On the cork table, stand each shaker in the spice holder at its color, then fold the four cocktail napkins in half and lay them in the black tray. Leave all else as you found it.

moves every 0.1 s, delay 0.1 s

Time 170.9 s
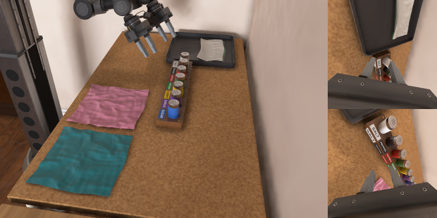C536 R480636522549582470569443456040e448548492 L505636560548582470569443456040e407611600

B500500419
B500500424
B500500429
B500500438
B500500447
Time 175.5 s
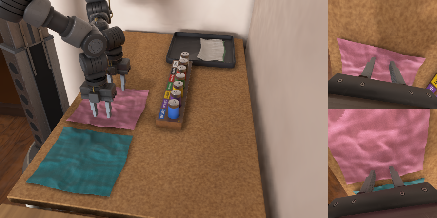C536 R440663457500600500598500481040e400552436 L448663501500600500598500481040e423608572

R500507500 L500507500
hold
hold
hold
L500500500
R500501500 L500501500
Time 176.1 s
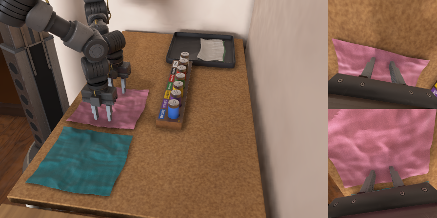C536 R440665457500600500598500481040e400553437 L448665501500600500598500481040e422608572

R499502500 L500502500
R499503500 L500503500
R500503500 L500503500
R500503500 L500503500
R500503500500500500496 L500503500500500500496
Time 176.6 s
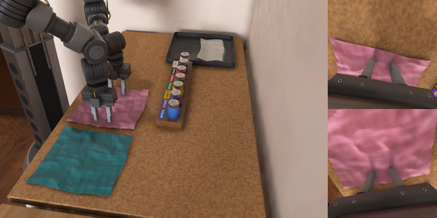C536 R440666457500600500598500481040e400554437 L448666501500600500598500481040e421608572

R500503500 L500504501
R500504500 L500504501500500500495
hold
R500503500500500500495 L501503500500499500496
hold
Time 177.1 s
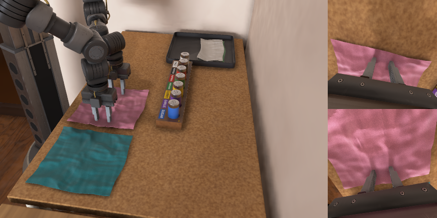C536 R440666457500600500598500481032e400554438 L448666501500600500598500481032e421608571

R500503500500500500495 L501503500500500500495
hold
R500503500500500500495 L501503500500500500495
hold
R501502500500500500496 L501503501500500500495
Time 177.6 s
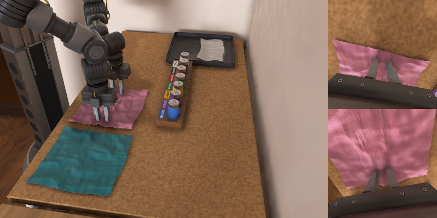C536 R440666457500600500598500481023e400554438 L448666501500600500598500481024e421608571

hold
R501503500500500500495 L501503501500500500496
hold
R500503500500500500496 L502503500500500500494
hold
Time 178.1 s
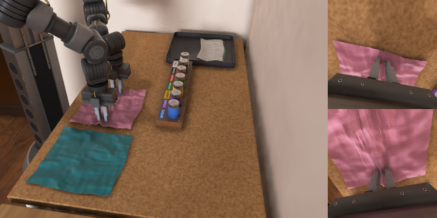C536 R440666457500600499598500481012e400554438 L448666501500600500598500481012e421608572

R500503500500500500494 L502503500500500500494
R500503500500500500494 L502503501500500500494
R500503499500500500495 L501503501
hold
R501502499
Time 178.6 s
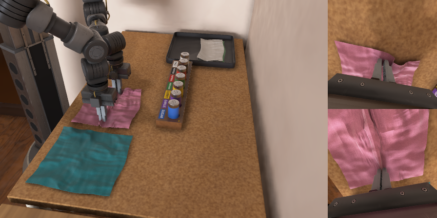C536 R440666458500600500598500481002e400554438 L448666501500600499598500481007e421608572

hold
R501503499 L501504501
hold
L501503501
hold
hold
L501504501
hold
L501503501
R501502499
hold
R501503499 L501504501
hold
L501503501
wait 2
L501504501
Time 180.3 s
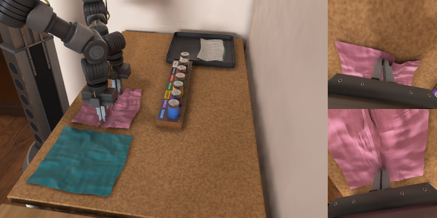C536 R440666458500600500598500481002e400554438 L448666501500600499598500481006e421608572

hold
R501502499
L501503501
R501503499
hold
hold
L501504501
hold
hold
L501503501
hold
hold
L501504501
R501502499
hold
R501503499 L501503501
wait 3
L501504501
hold
hold
L501503501
hold
hold
R501502499 L501504501
hold
R501503499
L501503501
hold
hold
R501496499500500498500 L502497501501499498500
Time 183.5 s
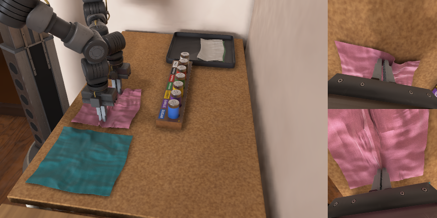C536 R440666458500600500598500481002e400554438 L448666501500600499598500481006e421608572

R501489499500500496500 L502489501501499496500
R501479498499500493500 L503479500500500493500
R501473499499500491500 L502473500499500492500
R501469499498500490500 L501470501499500491500
R501470500498500491500 L501470501499500491500
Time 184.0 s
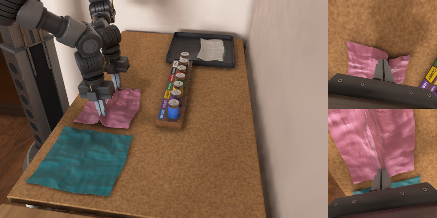C536 R440656457511599498598489481002e395548429 L449656501511599499598489481002e431608575

R502470499498500492500 L502471501499500491500
R503471499499500492500 L504471500498500492500
R503470499499500493500e492481487 L504470500499500493500
R503470499499500493500e494479489 L503470500499500494500
R504469499498500494500 L504469500499500494500
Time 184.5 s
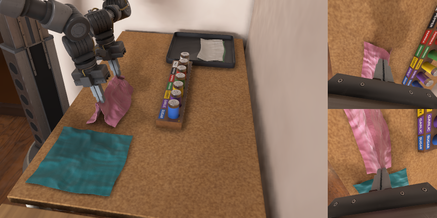C536 R441642457524597496595476482002e390539422 L450642501524597496595476482002e447603576

R504470500499500494500 L506471501499500494500
R505472504499500494500 L509472502499500494500
R505475508498501493500 L513474503499501493500
R505480510498506495500 L515479504499505495500e516493505
R505486512499511497500 L517485505499510497500
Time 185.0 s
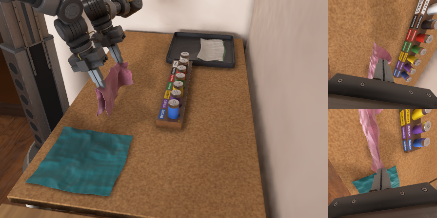C536 R444629459534594493592466480002e389532420 L455629502534594493592465480002e459596575

R504491514499514498500 L518491506500514499500
R504494516499515498500 L520494507500515498500
R503496518499515498500 L522497508499515498500
R503497519499515499500 L522498508499515498500
R503498520499515499500e528499527 L523498508499515499500
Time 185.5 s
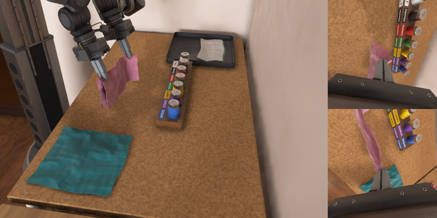C536 R445626466534593484583463459002e399532428 L465626505533593484584463460002e459599584

R504498520499515499500e528498530 L523498508499515499500
R503498520499515499500e528495532 L524498509499515498500
R503498520499515499500e529489535 L523498509499515498500
R503498520499515498500e529486539 L523498508499515498500
R503498519499515498500e526487539 L522498508499514498500
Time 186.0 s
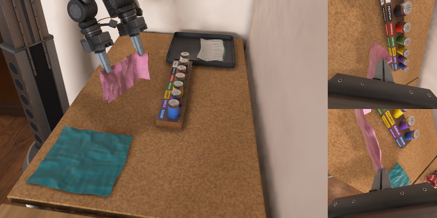C536 R447625476530592474570460441002e413529444 L476625509530592474570461441002e451604591

R502499515499512499500e520489532 L518499507500512498500
R501499510499509500500e514491523 L512499505500508498500
R500500505 L506500502500504499500
R499500501500502500500
hold
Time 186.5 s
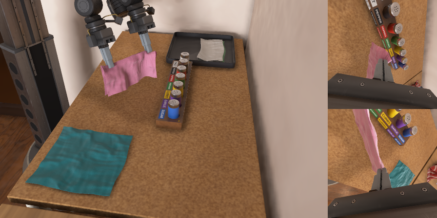C536 R448625481528591470562459433002e419526454 L481625511528591470562459433002e445607591

hold
hold
hold
hold
R500500500
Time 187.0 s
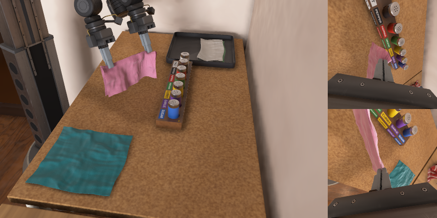C536 R448625481528591470562459433002e419526454 L481625511528591470562459433002e445607591

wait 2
B500500501
B500500508
B500500519
L501500502 B500500533
B500500544
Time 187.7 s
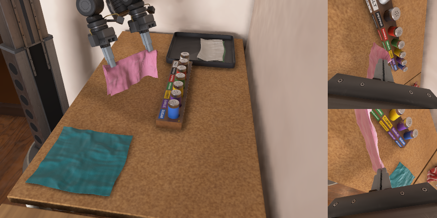C536 R451625485529591471565459436002e424526457 L483625517530591472565459436002e443607596

R501499502 B500500554
B500500564
L500500501 B500500571
B500500577
R500500501 B500500580
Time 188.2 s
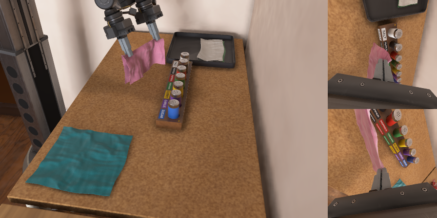C536 R466625508535591479578459452002e445526475 L490625547535591479578459453002e432607614

L500500501 B500500583
B500500583
B500500579
B500500575
B500500569
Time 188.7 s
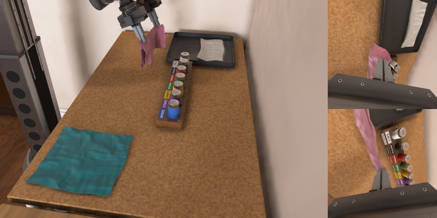C536 R476625542540591489588459477002e466526503 L487625586540591490588459477002e413607633

B500500560
B500500552
R500500498 B500500541
L500500499 B500500529
B500500516
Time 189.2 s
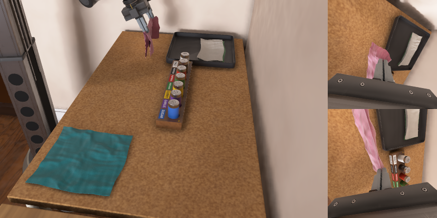C536 R477625562541591496591459492002e474526522 L481625607541591497591459493002e400607641

R500500497 L500500497 B504500506
L501499498 B515500500
B531500499
L504502501 B544500499
B547500499
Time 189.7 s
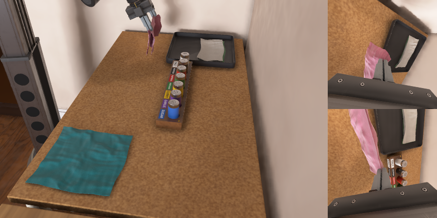C536 R487624564542591497591458493002e485526524 L490624609541591498591459493002e410607643

B539500499
B524500499
hold
hold
R490496499
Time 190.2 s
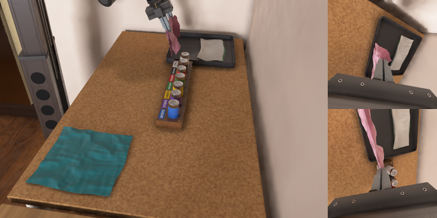C536 R500625565540591497591459493002e496526526 L504625610540591498591460493002e421607645

hold
hold
hold
hold
hold
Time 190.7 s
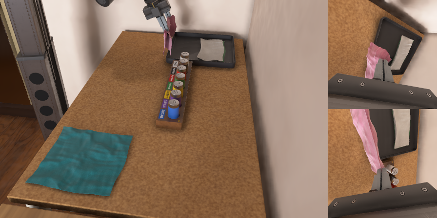C536 R500625565540591497591459493002e496526525 L504626610540591498591460493002e421607644

hold
hold
hold
hold
hold
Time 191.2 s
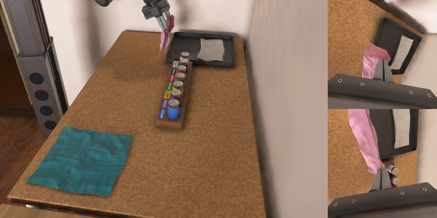C536 R499625565541591497591459493002e496526526 L503625610541591498591459493002e421607644

hold
hold
hold
hold
hold
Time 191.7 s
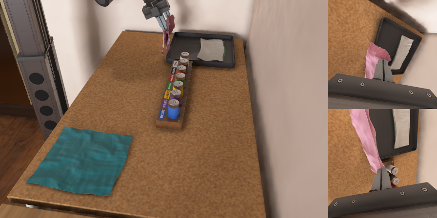C536 R499625565541591497591459493002e496526526 L502625610541591498591459493002e421607644

R500500500
hold
hold
hold
hold
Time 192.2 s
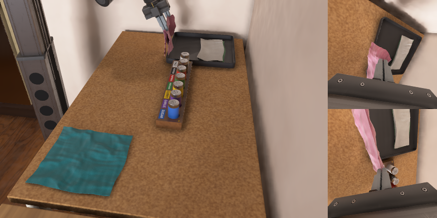C536 R499625565541591497591459493002e496526526 L502625610541591498591459493002e421607644

hold
hold
hold
hold
hold
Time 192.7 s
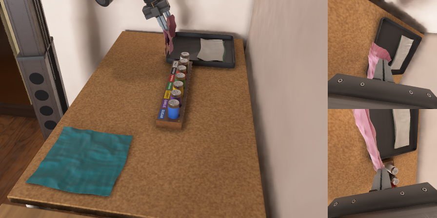C536 R499625565541591497591459493002e496526526 L502625610541591498591459493002e421607644

hold
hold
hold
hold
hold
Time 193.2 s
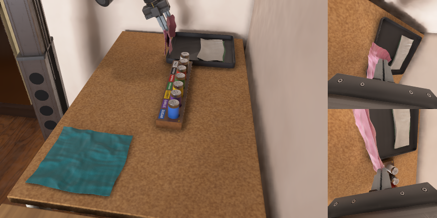C536 R499625565541591497591459493002e496526526 L502625610541591498591459493002e421607644

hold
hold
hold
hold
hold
